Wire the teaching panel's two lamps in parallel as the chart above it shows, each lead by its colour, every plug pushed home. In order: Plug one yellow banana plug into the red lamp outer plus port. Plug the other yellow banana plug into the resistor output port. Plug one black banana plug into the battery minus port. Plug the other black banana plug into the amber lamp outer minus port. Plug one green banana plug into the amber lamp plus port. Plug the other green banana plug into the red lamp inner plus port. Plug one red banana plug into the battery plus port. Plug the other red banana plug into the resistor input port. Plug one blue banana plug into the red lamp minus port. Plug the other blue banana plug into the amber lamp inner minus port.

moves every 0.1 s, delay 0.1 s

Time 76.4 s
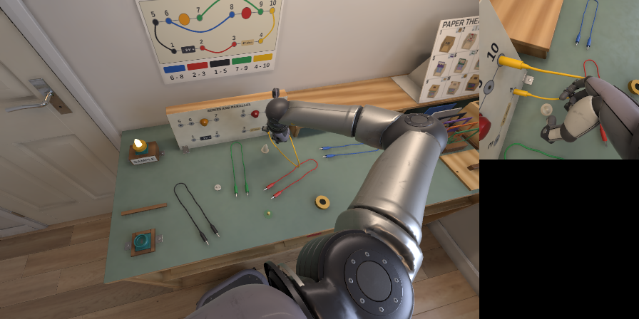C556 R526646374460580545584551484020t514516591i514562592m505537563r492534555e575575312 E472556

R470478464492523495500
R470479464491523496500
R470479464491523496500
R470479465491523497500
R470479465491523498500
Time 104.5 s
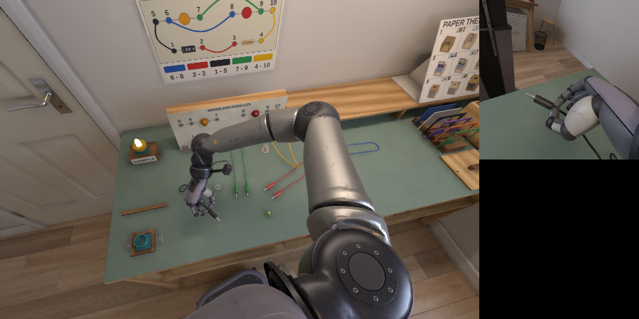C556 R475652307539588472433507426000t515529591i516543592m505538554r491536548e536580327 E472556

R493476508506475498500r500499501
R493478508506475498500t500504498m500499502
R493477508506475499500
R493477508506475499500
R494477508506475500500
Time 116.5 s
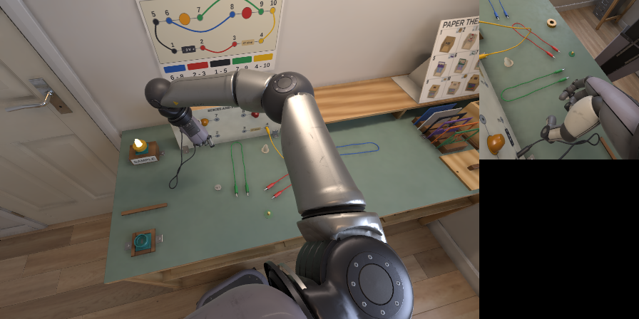C556 R474628358510584553553541425020t514517591i514562592m505537562r491534555e521565325 E472556

R513498491497526496500
R513500492497526497500
R512502492496525497500
R512506493496525497500
R511509494496525497500
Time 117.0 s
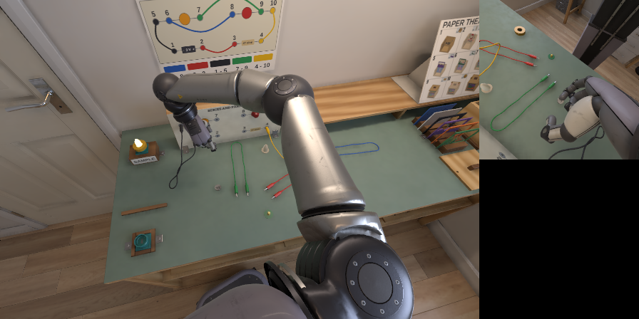C556 R480628355530586541525535410020t514517591i514562592m505537562r491534555e521567326 E472556

R510511494496526498500
R510512494496525498500
R510512494496525499500
R510512495495525499500
R510513495495526499500
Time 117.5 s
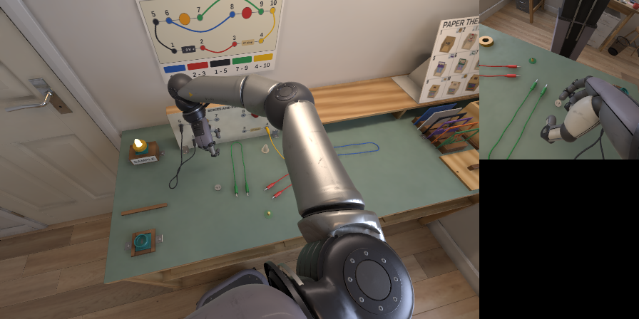C556 R484633352544587523493529405020t514517591i514562592m505537562r491534555e523571326 E472556

R510513496495526499500
R510513495496525500500
R510513495496525500500
R511513495496525501500
R511513495495525501500e521514500
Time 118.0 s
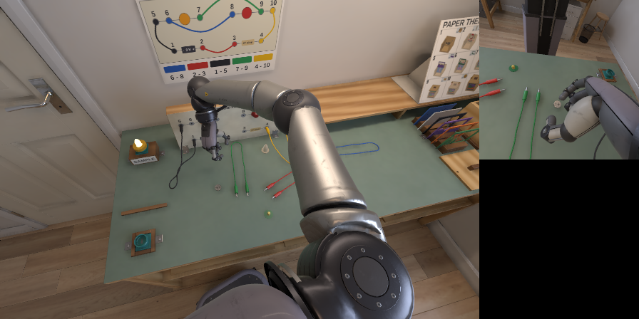C556 R489639350548587501460523411020t514517591i514562592m505537562r491534555e528576327 E472556

R511513495495525501500
R511513495495525501500
R512513495496525502500
R511513495496525502500
R512513495496525502500
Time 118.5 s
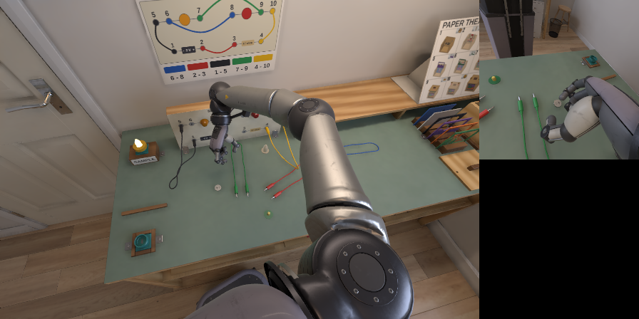C556 R493645348543588479432517429020t514517591i514562592m505537562r491534555e538581327 E472556

R512513495496525503500
R512513495496526503500
R512513495497525503500
R512513495497525503500
R513513494497525504500
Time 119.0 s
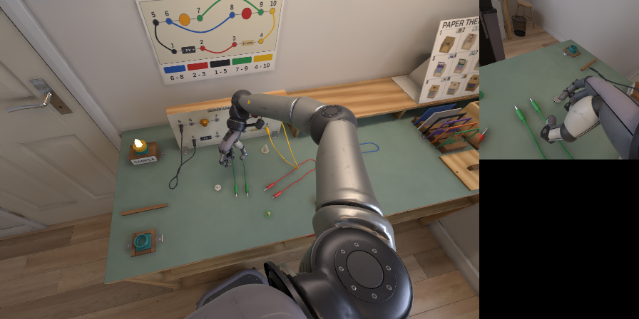C556 R497651346529588462411511456020t514517591i514562592m505537562r491534555e550583324 E472556

R513513494497525504500
R513513494497525504500
R513513494498525504500
R513514494498525504500
R512517494499523504500
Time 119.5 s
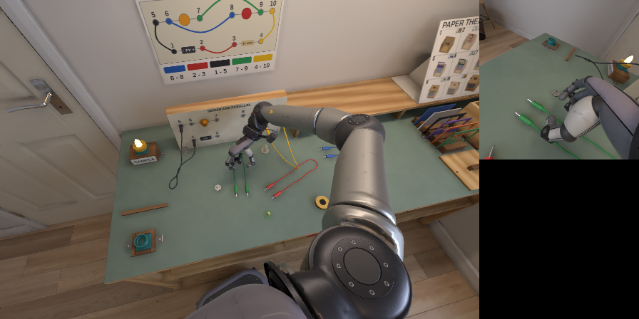C556 R502656344509587452401504488020t514517591i514562592m505537562r491534555e563585319 E472556

R511522494499521504500
R508527495499516503500
R506531497500511502500
R503529498500506501500
R501524499
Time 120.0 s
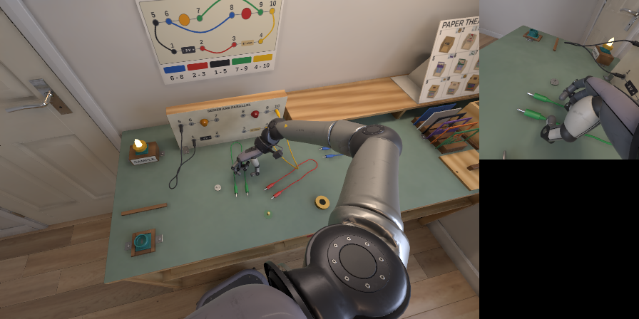C556 R505667342496587450400500510020t514517591i514562592m505537562r491534555e567589316 E472556

R500516499
hold
hold
hold
hold
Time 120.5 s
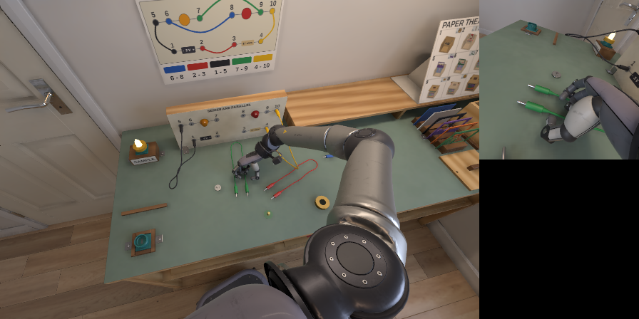C556 R505671342495587450401500511020t514517591i514562592m505537562r491534555e566591316 E472556

R499504497t500505500i500495500
R499508495
R499512493i501495500
R499514492i501495500
R499512493t501502500i501495500
R499509494i500495500
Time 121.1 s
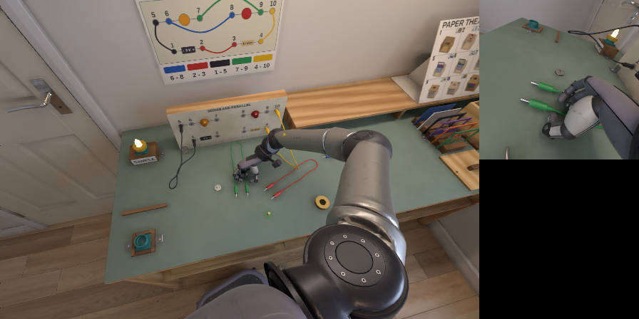C556 R505675340495587450401500510011t514522591i515555592m505537562r491534555e566593316 E472556

R499506496t500503500i500495500
Rt500504500i501495500
Ri501495500
R500502498500499500500t499504500i500495500
Rt499504500i500495500
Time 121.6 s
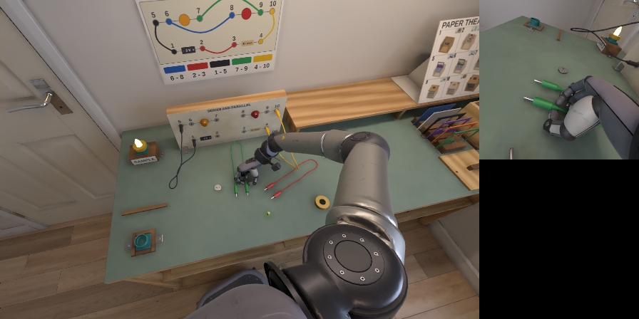C556 R505676340495587450401500511004t515526590i516547591m505537562r491534555e565593316 E472556

Ri500496500
Rt499504500
Rt499501500i500499500
Rt500504499i501496498m500500499r500500499
Rt500506497i501494496m500500497r500500497
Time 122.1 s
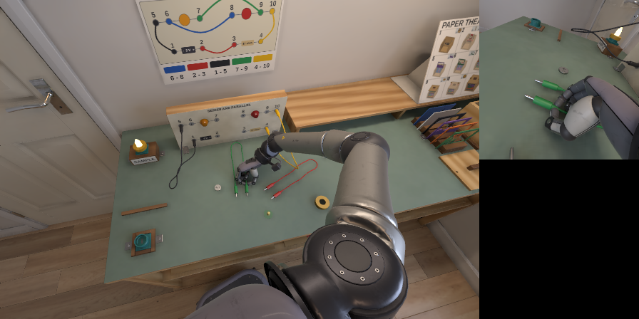C556 R505676339495587450400500510000t515528590i516544592m506537562r491534555e565593316 E472556

Rt500507497i501493496
Rm500500497r500500498
Ri501494497m500500497r500500498
R499499499r500500498
R499495499
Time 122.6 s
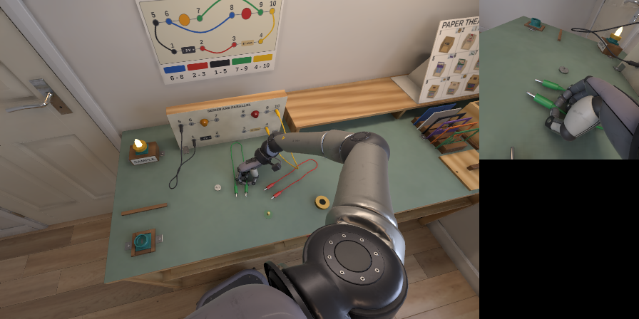C556 R505676339495587450400500510000t516529590i516543591m506537557r491534552e565593316 E472556

R499486499m500500497r500500498
R499475499t500506498i501495497r500500498
R500465500500498500500t500504499i501496498r500501498
R501460501500496499500t500503499i501497499
R501461503500491498500t500504498i501496498
